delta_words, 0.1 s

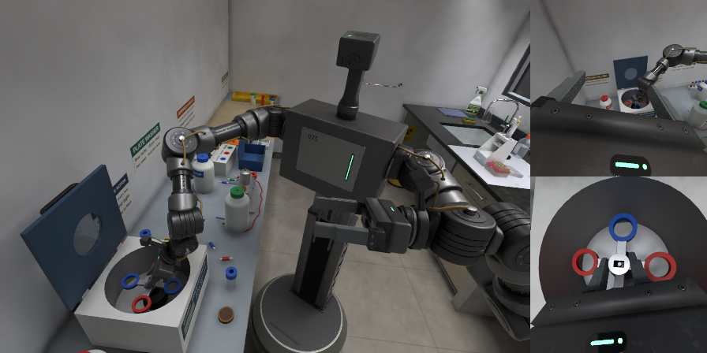R -313 774 533, -57 82 -9, -17 -1 99, 35. L 116 296 339, -98 7 20, 21 32 92, 110. Base. Camera 940, 4 56 83, 100 -7 0

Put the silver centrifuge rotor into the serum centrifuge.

R right 1 down 1 tipaway 0 close 35 L right 0
